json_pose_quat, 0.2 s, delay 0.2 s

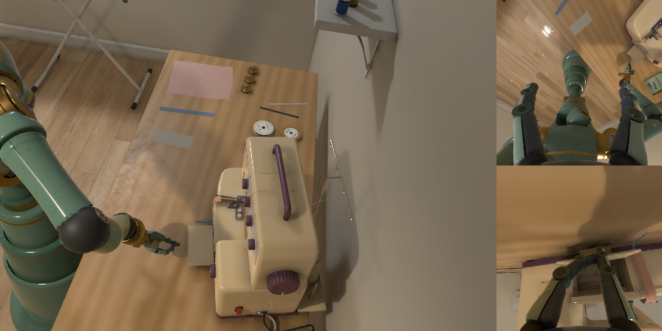R 256 -396 35, 57 -40 -71, 64 77 8, 0, tips 0 14 89, 0 24 104. L 358 -14 566, 0 0 -100, 0 -100 0, 83, tips 0 50 96, 0 -49 97. Camera 5 -888 1069, 45 46 -77, 79 -61 10
{"right": {"position": [0.256, -0.396, 0.035], "rotation": [0.366, 0.328, 0.866, -0.094], "gripper": 0.000, "thumb": [0.000, 0.014, 0.089], "index": [0.000, 0.024, 0.104]}, "left": {"position": [0.358, -0.014, 0.566], "rotation": [0.001, -1.000, -0.001, 0.001], "gripper": 0.083, "thumb": [0.000, 0.050, 0.096], "index": [0.000, -0.049, 0.097]}}

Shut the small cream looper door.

{"right": {"position": [0.265, -0.402, 0.021], "rotation": [0.390, 0.257, 0.877, -0.116], "thumb": [0.000, 0.019, 0.085], "index": [0.000, 0.021, 0.104]}, "left": {"rotation": [0.000, -1.000, -0.001, 0.000]}}
